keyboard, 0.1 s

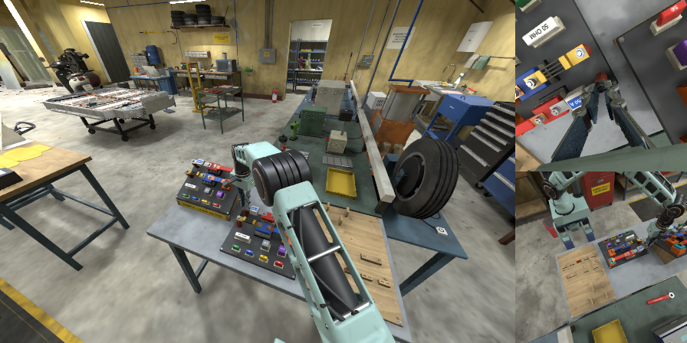R -61 605 567, 0 100 0, -82 0 58, 12. Base. Camera 691, 0 59 81, 100 0 0

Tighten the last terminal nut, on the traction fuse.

> e12 x12
